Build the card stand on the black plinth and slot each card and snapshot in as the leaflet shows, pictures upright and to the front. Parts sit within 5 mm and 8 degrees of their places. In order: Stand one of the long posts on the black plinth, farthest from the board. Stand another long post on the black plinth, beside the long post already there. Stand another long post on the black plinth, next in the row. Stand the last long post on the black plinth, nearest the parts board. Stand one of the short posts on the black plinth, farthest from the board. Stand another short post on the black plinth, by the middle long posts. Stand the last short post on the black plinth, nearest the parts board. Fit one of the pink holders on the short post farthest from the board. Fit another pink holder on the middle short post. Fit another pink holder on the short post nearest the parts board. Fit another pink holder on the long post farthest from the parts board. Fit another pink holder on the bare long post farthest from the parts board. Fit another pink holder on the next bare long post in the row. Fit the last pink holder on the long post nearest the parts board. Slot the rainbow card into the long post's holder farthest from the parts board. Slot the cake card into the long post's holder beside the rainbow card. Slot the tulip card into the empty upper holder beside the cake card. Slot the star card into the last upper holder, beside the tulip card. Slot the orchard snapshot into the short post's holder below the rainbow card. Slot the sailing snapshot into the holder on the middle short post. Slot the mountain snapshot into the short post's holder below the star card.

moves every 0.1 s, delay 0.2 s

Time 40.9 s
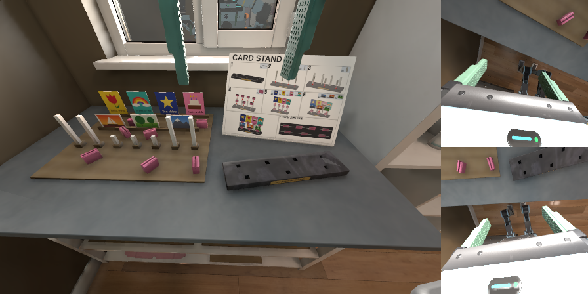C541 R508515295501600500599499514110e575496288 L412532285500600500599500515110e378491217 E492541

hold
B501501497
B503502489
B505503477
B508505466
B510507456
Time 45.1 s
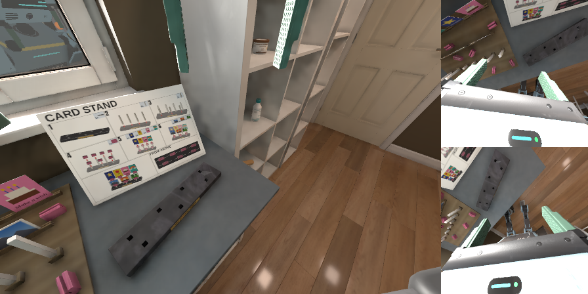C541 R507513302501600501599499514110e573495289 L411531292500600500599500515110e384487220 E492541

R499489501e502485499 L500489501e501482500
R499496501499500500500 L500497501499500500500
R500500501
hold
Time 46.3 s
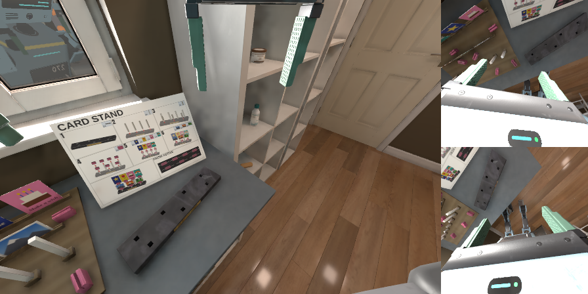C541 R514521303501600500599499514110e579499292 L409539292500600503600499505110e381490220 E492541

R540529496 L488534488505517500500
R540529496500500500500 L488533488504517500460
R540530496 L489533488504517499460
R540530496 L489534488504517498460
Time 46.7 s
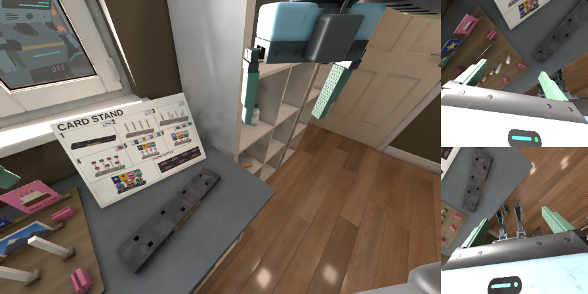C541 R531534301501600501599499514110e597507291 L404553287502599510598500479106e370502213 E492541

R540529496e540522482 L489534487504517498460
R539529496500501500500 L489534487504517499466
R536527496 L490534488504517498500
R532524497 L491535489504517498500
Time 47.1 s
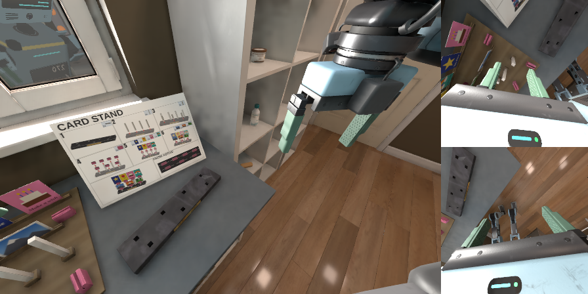C541 R550548299500600501599500514110e620520283 L399570281509598516588500452042e360528204 E492541

R523517498 L493533490503516498500
R515511498 L495529492502514498500
R508505500500500500500 L497521496502510498500
R503502500 L499514499501506499500
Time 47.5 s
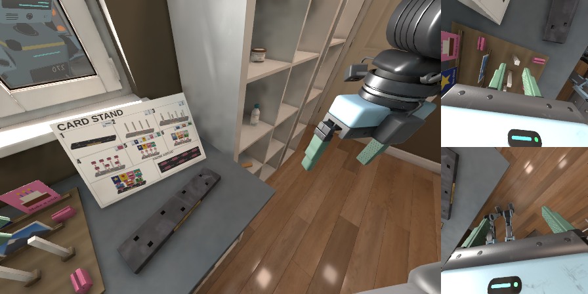C541 R560556298500600501599500513110e628527277 L396582277516597518575500434036e358550200 E492541

L500508500500503500500
hold
hold
hold
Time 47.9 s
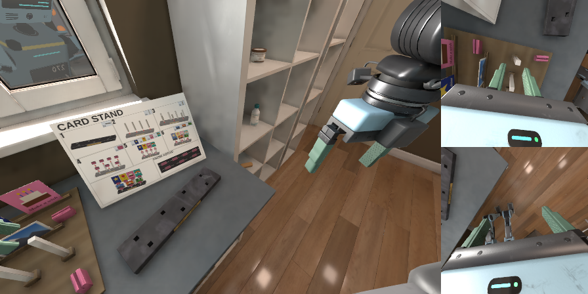C541 R561557298500600501599500513110e630528275 L396588276519597518569500428036e360560198 E492541

hold
E508502
L500500500 E531508
E564517
E596526
E618532
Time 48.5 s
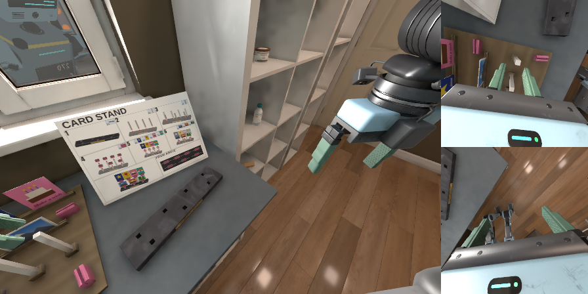C542 R564557296500600501600500509110e631528270 L397588280519597517567500425036e359559204 E494542

E625534
E614531
E588524
E552514
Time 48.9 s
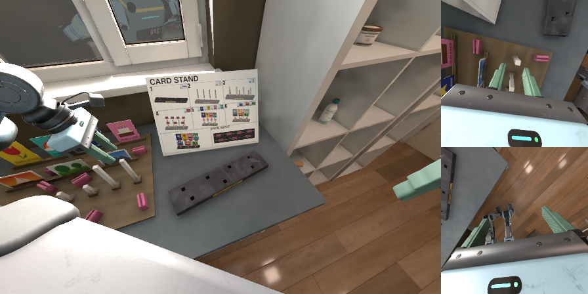C549 R587554263500600501593500464110e636525210 L431585323525597507527500404036e362557271 E520549

hold
hold
hold
hold
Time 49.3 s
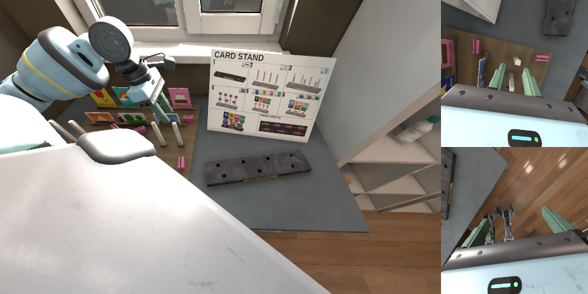C554 R593553237500600500578500438110e624524172 L462584341526597499497500400036e381555312 E537554

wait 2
L501502496
L503504493500501499500
L503507495
L503511498499500500500e499498499
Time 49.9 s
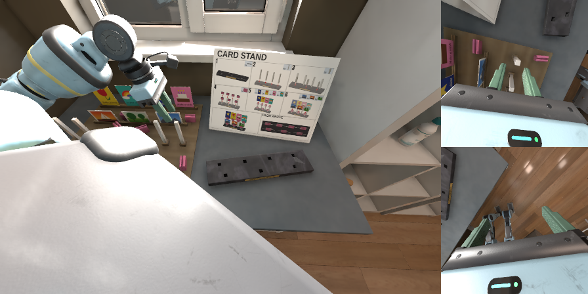C554 R593553236500600500578500437110e623524171 L463584340526597499496500400036e382556313 E538554

L504516500
L506520500
L506520500
L504516500
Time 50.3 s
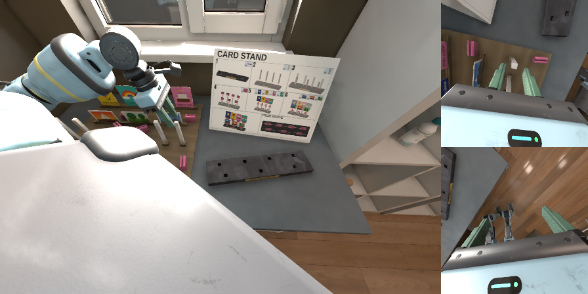C554 R593553236500600500578500437110e623524171 L465590339526596498495499400036e381556313 E538554

L502511500
L502507500
L501504500
hold
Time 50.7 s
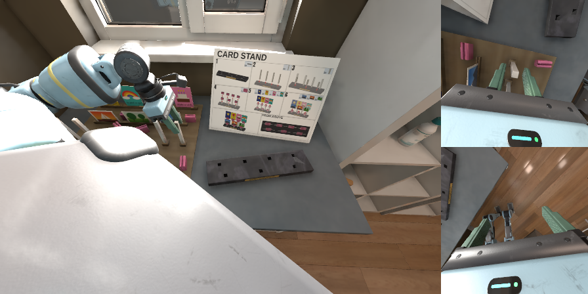C554 R593553236500600500578500437110e623524171 L466596339526596498495499400036e381556313 E538554

hold
L500500500501500500464
hold
L500500500500500500500
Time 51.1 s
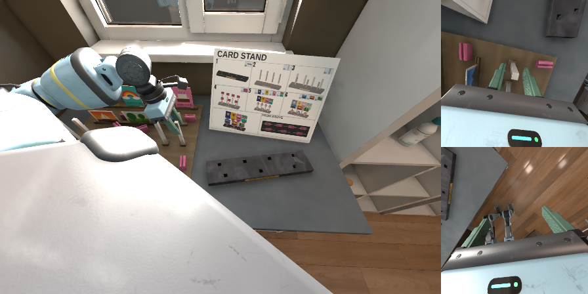C554 R593553236500600500578500437110e623524171 L467597339526596498495499400034e381556313 E538554

hold
hold
hold
hold
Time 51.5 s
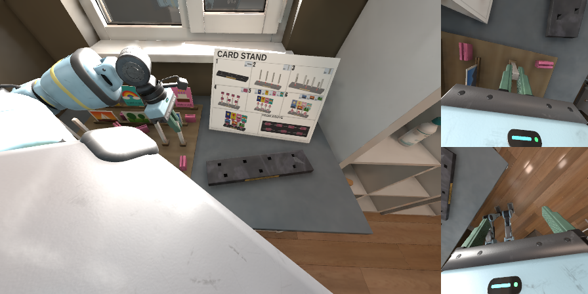C554 R593553236500600500578500437110e623524171 L467597339526596498495500400012e381557313 E538554

Le502508500
Le505515500
L500499499e505518499
L500493500e504508501
L500487500
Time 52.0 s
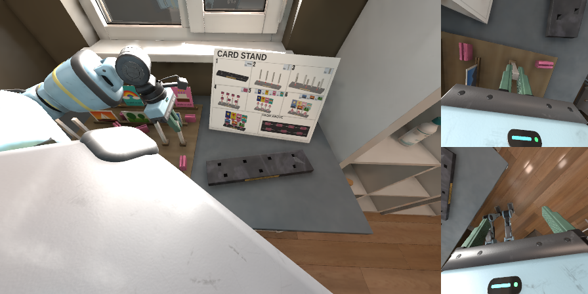C554 R593553236500600500578500437110e623524171 L467597339527596498495500400012e382560312 E538554

L503481499
L507479498
L511484499500499500500e504476511
L512492499e506482510
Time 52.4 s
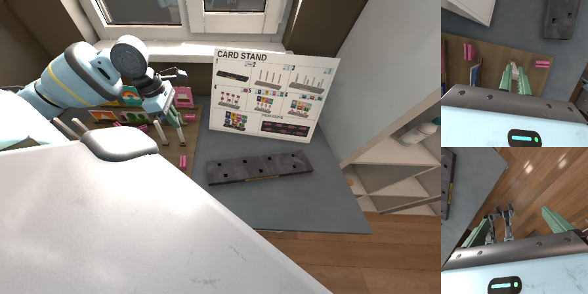C554 R593553236500600500578500437110e623524171 L468591339526596498495500400012e383559314 E538554

L513496499e506490509
L513497498499499499500e510506509
L513496498
L513497498500499500500
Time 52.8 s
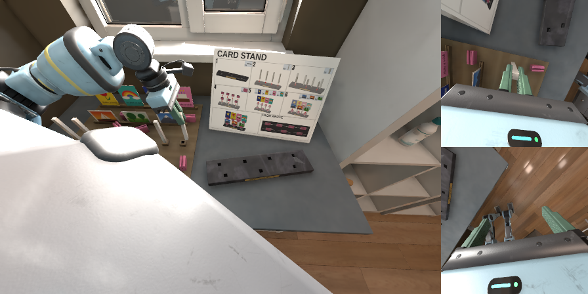C554 R593553236500600500578500437110e623524171 L473587338526596499496500400012e385551318 E538554

L524497497
L540496495500498500500
L551496494500497500500e560525528
L554497493501497500500e556505526
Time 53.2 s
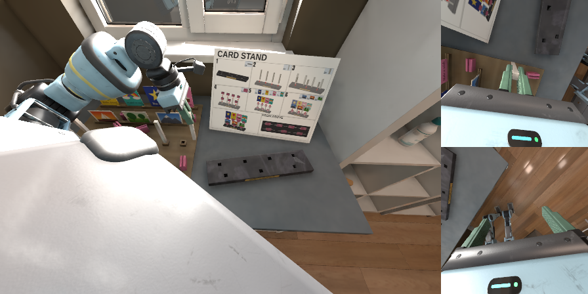C554 R593553236501600500578500437110e624524171 L482585337527596498498499400012e395561324 E538554

L554498493501498500500e550492523
L553498493500498499500e547487519
L552499493500497499500e548491514
L553500493500497499500e551495509
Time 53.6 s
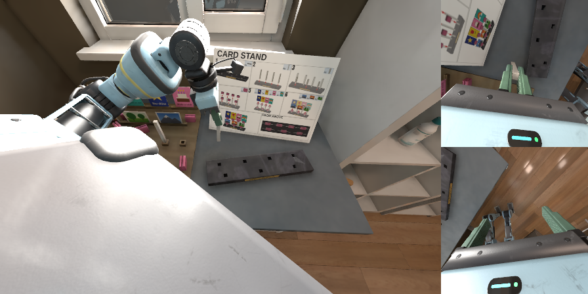C554 R593552236501600500578500437110e623524171 L505584333526597500501500400012e419566335 E538554

L553500493500497499500e550491507
L553500494500497499500e549492503
R500500500 L553501494500498499500e550495499
L553501493500498499500e551497495
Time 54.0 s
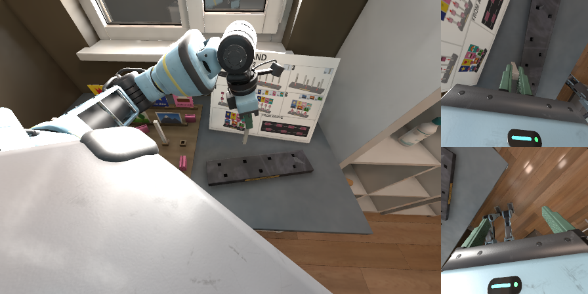C554 R593553236501600500578500437110e623524171 L528584330526597501506500400012e441562340 E538554

L553502493500497500500
L553503493501497499500
L550505494501498499500
L546506495500498499500
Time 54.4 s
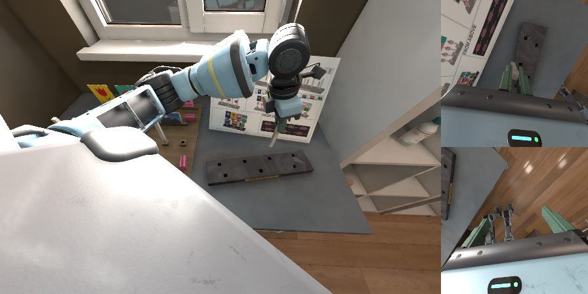C554 R593553236501600500578500437110e623524171 L552585326525597502509500400012e464560338 E538554

L536507496500498499500
L522509497
L511508499500499499500
L504505500
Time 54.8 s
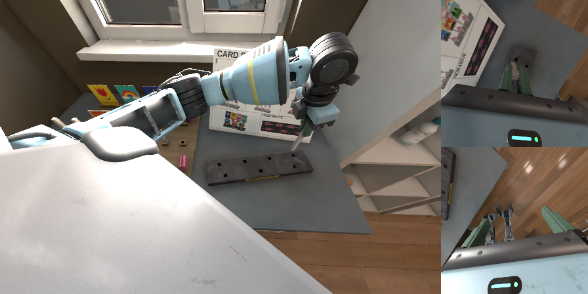C554 R593553236500600500578500437110e623524171 L569587324526597504512501401012e481558331 E538554

hold
hold
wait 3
L501502497499500500500
L501503493
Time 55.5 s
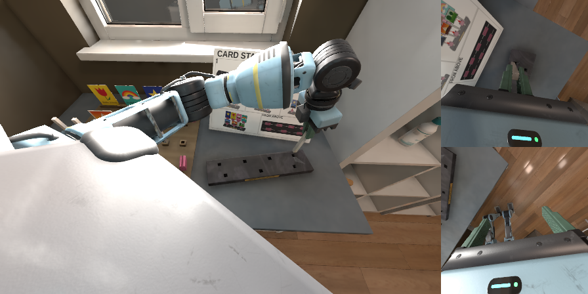C554 R593553236500600500578500437110e623524171 L571589324526596504513500401012e483559330 E538554

L501504494499501500500
L501504498
L500505500
L500507500
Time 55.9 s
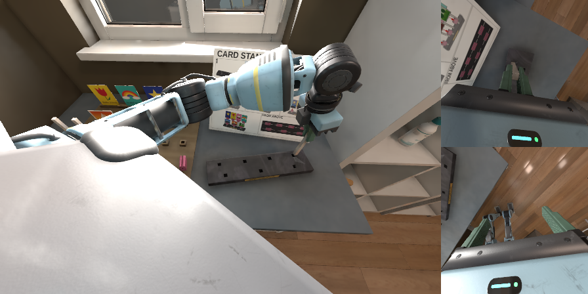C554 R593553236500600500578500437110e623524171 L572591322526596502512499401012e484560329 E538554

L500507500
L500507500
L500508500
L500509500
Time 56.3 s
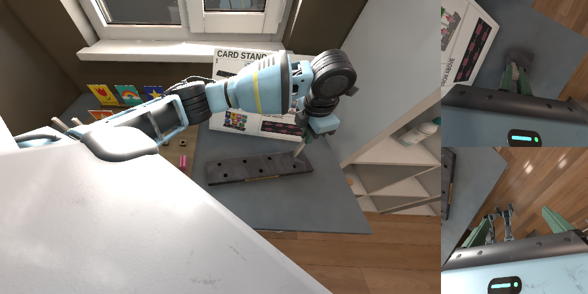C554 R593553236500600500578500437110e623524171 L572593322526596502512499401012e483561329 E538554

L500510500
L500508500
hold
L500501500
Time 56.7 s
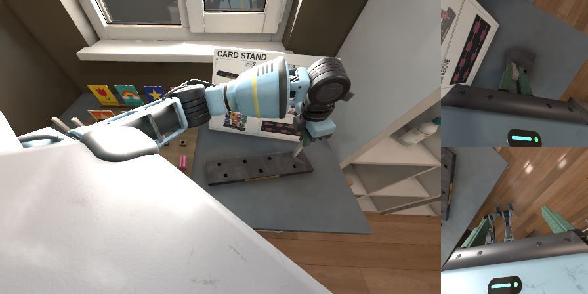C554 R593553236500600500578500437110e623524171 L572597322526596502512499401012e483563329 E538554

hold
hold
L500501500500500500517
hold
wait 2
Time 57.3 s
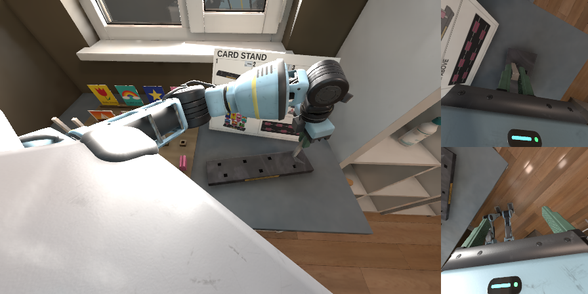C554 R593553236500600500578500437110e623524171 L572598322526596502512499401023e483564329 E538554

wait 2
L498492500
L496484500
L494476499e498486505
L491473499
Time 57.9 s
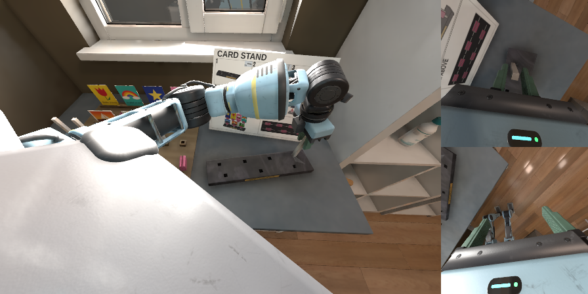C554 R593553236500600500578500437110e623524171 L571596322526596502512499401029e483563329 E538554

L484475500500500501500
L476482502500501502500
L465487504500502503500
L455491506499502503500e464493516
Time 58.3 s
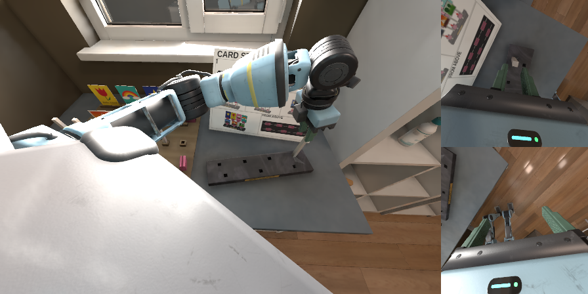C554 R593553236500600500578500437110e623524171 L565585322526597502512499401029e478558333 E538554

L449494507499502503500e456489517
L447496507499502503500e452487515
L447497507499502504500
L447498507500502504503e454493507
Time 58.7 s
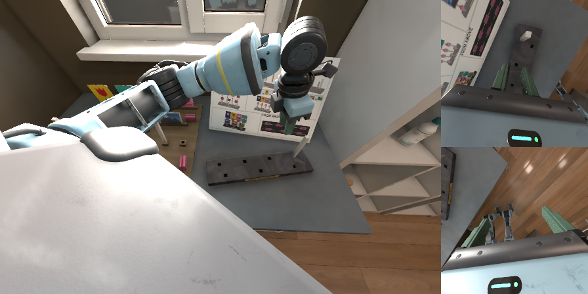C554 R593553236500600500578500437110e623524171 L549581324522597502509500400029e466555338 E538554

L448499507500502504500e453492504
L447499507499502504500
L447500507499502504500
L447500508499502504500
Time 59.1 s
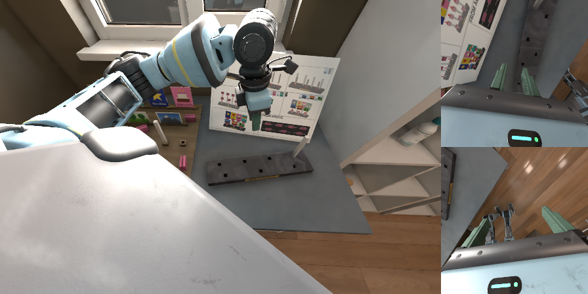C554 R593553236500600501578500437110e623524171 L523580328517599501506500400032e439552342 E538554

L447500508499502504500
L448500507499502504504
L448500507500502504500
L448500507500502503500
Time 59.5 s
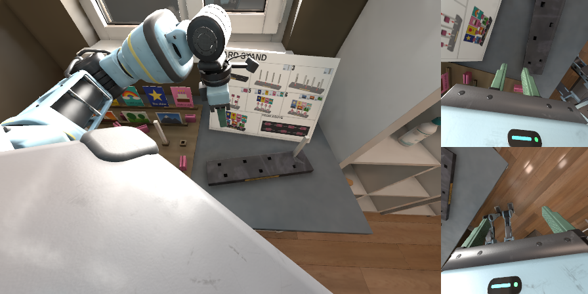C554 R593553236500600501578500437110e623524171 L503580331512599500503500400032e423551339 E538554

L447501507500502503500
L447502507500502504500
L448502508500502504500
L449502508500502503500
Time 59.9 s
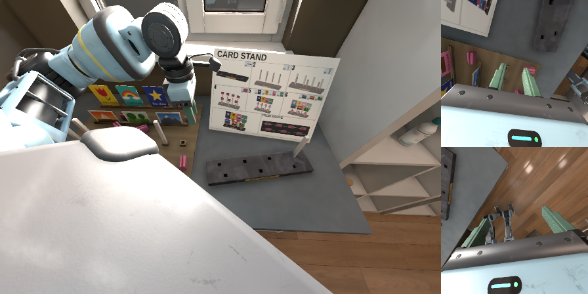C554 R593553236500600501578500437110e623524171 L480580335508600500500500400036e401547331 E538554

L452504507500501503500
L458506505500501503500
L471507504
L483507503500501502500
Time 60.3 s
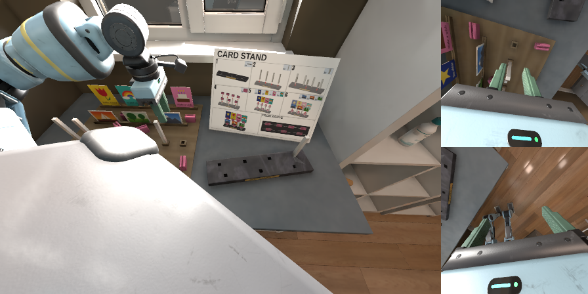C554 R593553236500600501578500437110e623524171 L455582338502600500497500400036e380537313 E538554

L493506502
L497503501
hold
hold
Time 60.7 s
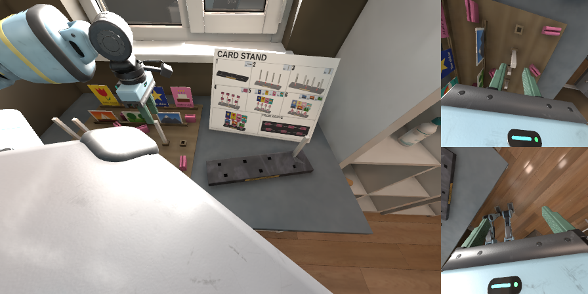C554 R593553236500600500578500437110e623524171 L449584340500600500496500400036e377535310 E538554

hold
L501507500
L502513501
L501518501
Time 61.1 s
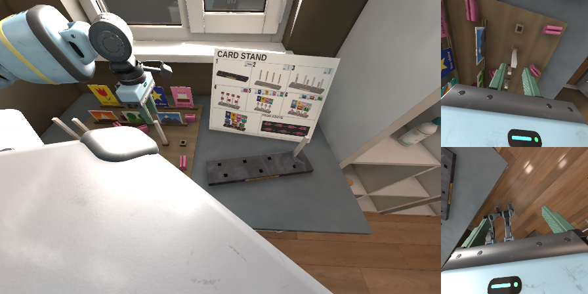C554 R593553236500600500578500437110e623524171 L448585340500600500496500400036e377535309 E538554

L501520501
L500519500
L500515500
L500511500
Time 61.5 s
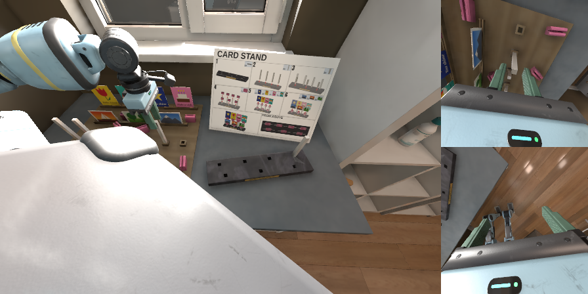C554 R593553236500600500578500437110e623524171 L449592340500600500496500400036e377535310 E538554

L500507500
hold
hold
L500500500500500500465
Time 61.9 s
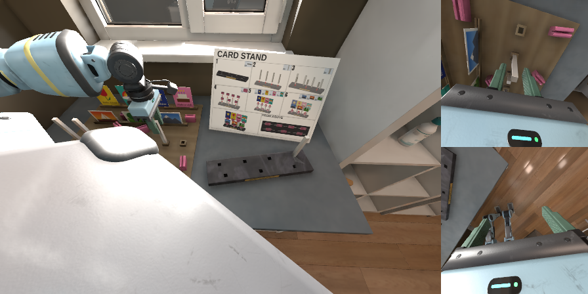C554 R593553236500600500578500437110e623524171 L449597340500600500496500400036e377536310 E538554

hold
hold
hold
hold
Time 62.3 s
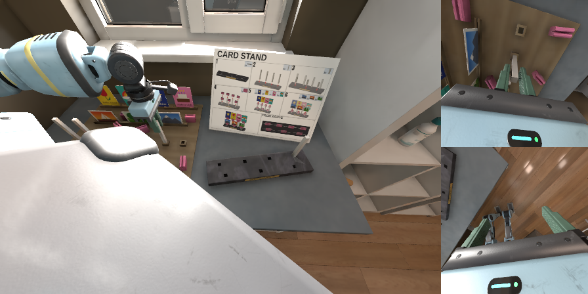C554 R593553236500600500578500437110e623524171 L449597340500600500496500400013e377536310 E538554

hold
L500493500e498502499
L500485500e500503500
L503480499
L508479498
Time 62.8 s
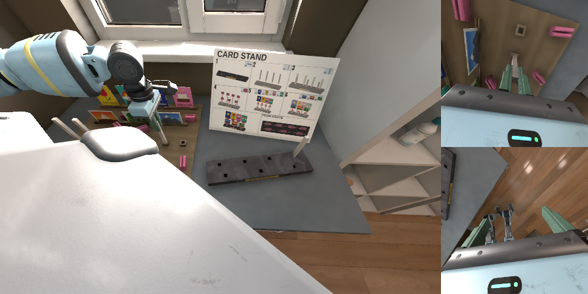C554 R593553236500600500578500437110e623524171 L449596340500600500496500400012e377536310 E538554

L521482496499499500500
L534487493499498500500
L544492492500498500500
L548495490500498500500
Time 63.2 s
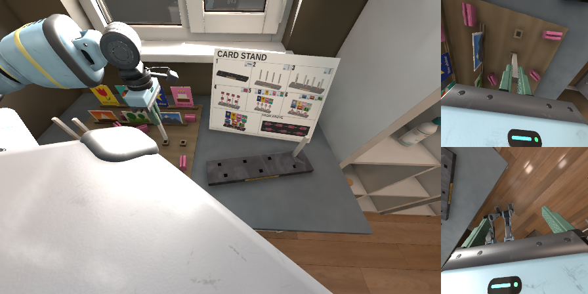C554 R593553236501600501578500437110e623524171 L455587339500600500497500400012e383540317 E538554

L550497490500498500500
L551497490501497500500e552515532
L551498490500497500500e553511527
L551499490500498500500e553504523
